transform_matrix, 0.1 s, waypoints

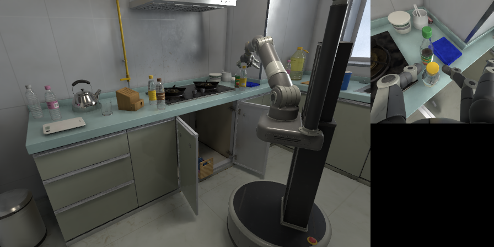R 420 -842 1028, 26 -72 -64, -93 -37 4, 47, tips 0 -37 176, 30 124 158, 0 34 178, -30 122 159. Base. Camera 83 1126 1290, 40 -83 -39, -90 -43 -3
matrix: 0.262 -0.929 0.263 0.420 -0.585 -0.370 -0.722 -0.842 0.767 0.035 -0.640 1.028; gripper: 0.047; thumb: 0.000 -0.037 0.176; index: 0.030 0.124 0.158; middle: 0.000 0.034 0.178; ring: -0.030 0.122 0.159
base: 0.000 0.000 0.000

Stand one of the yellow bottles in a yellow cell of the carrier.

matrix: 0.257 -0.932 0.256 0.420 -0.590 -0.361 -0.722 -0.842 0.766 0.035 -0.642 1.028; gripper: 0.037; thumb: 0.000 -0.032 0.176; index: 0.030 0.125 0.157; middle: 0.000 0.029 0.178; ring: -0.030 0.124 0.157
